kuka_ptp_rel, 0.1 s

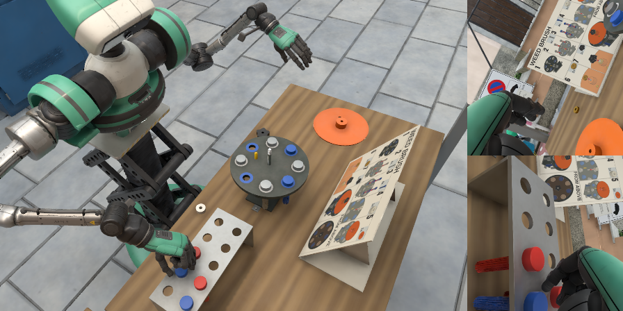R joints 70 92 -75 125 65 -39 -12, 474 -335 139, 32 -30 -90, 69 73 0, 24, tips 15 19 124, 15 74 126, 6 43 74, -10 40 66, -21 39 60. L joints -7 39 51 127 72 -77 -39, 419 450 253, 47 17 -87, -80 51 -33, 96, tips 15 12 123, 21 -106 124, 4 -106 125, -13 -107 122, -28 -104 102. Torso joints 243. Base. Camera 805 -538 966, -37 54 -76, 86 51 -5

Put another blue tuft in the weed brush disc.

R: PTP_REL {A1 0.00, A2 -0.08, A3 -0.01, A4 -0.08, A5 0.01, A6 -0.02, A7 -0.02}
R: GRIP(24.8)
L: PTP_REL {A1 0.03, A2 0.04, A3 -0.08, A4 -0.05, A5 -0.03, A6 0.04, A7 0.02}
